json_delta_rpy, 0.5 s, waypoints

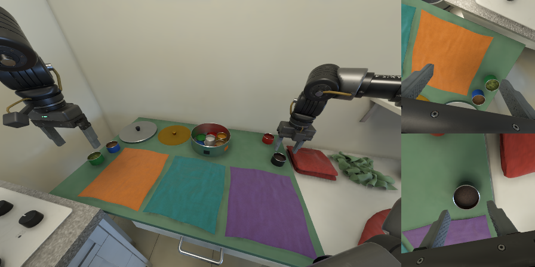R 448 -476 935, 0 1 -100, -46 -89 -1, 62. L 530 271 1061, 0 0 -100, 33 94 0, 110. Base. Head -14 37. Camera 134 -22 1334, 77 -20 -60, -25 -97 0

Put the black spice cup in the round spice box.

{"right": {"position": {"x": -0.3, "y": -0.7, "z": -13.5}, "rotation": {"roll": -0.5, "pitch": -0.1, "yaw": -0.2}}, "left": {"position": {"x": 0.6, "y": 0.0, "z": -0.5}}}
